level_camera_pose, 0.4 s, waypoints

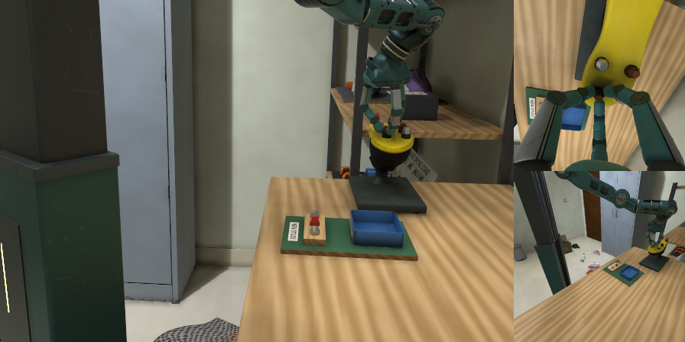R 289 200 1170, 10 99 7, 94 -7 -35, 16, tips 0 -17 152, 14 8 153, -13 8 152. Base. Camera 1207, 0 25 97, 100 -1 0
R572550542510599507594493465016t500500500i500500500m500500500 B500500500

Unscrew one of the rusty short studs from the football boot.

R572550542509599507548502412021t500498500i502501500m498501500
